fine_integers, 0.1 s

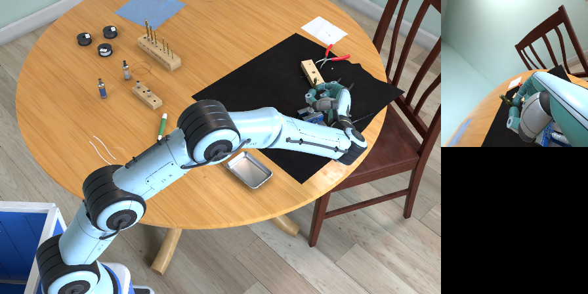R 849 564 141, -67 70 -26, 72 69 0, 0, tips 21 44 128, 22 66 130, 8 53 80, -12 50 71, -25 48 64. Camera 645 -587 1241, -4 64 -77, 100 5 -1
84856,56407,14056,-7318,-17202,-5605,0,2102,4417,12800,2198,6641,13002,798,5257,7962,-1168,4973,7104,-2534,4811,6432

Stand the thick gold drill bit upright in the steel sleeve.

84866,56415,13796,-7319,-17203,-5604,0,2161,4699,12685,2239,6354,12879,795,5242,7959,-1178,4985,7052,-2485,4817,6448
